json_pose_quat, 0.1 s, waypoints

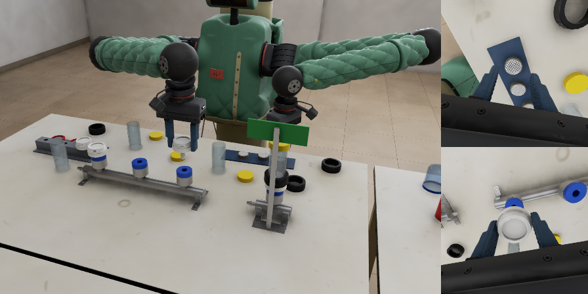R 902 133 165, 0 0 -100, 0 -100 0, 52. L 638 339 59, 0 0 -100, 88 -48 0, 50. Base. Camera 1670 494 612, -83 -28 -48, -33 95 1
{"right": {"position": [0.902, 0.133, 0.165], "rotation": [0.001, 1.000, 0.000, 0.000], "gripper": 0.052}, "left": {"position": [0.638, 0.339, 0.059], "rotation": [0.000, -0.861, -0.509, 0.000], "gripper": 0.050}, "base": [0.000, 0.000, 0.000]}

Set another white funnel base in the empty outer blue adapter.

{"right": {"position": [0.902, 0.134, 0.165], "rotation": [0.001, 1.000, 0.000, -0.001], "gripper": 0.040}, "left": {"position": [0.637, 0.338, 0.059], "rotation": [0.000, -0.845, -0.535, 0.001]}}
